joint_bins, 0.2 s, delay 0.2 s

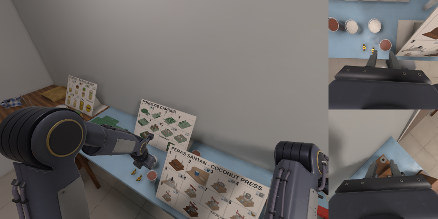R joints 19 59 -59 67 47 34 -9, 467 -693 90, 19 -39 -90, -90 -43 0, 38. L joints -31 29 -23 117 -14 25 -7, 446 131 174, 24 -9 -97, -46 -89 -4, 34. Torso joints 573. Base. Camera 60 7 802, 80 8 -59, 10 -100 0

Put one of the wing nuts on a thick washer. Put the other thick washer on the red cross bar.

128 128 128 128 128 128 128 87 158 151 136 102 132 143 110 78 128 128 128 128
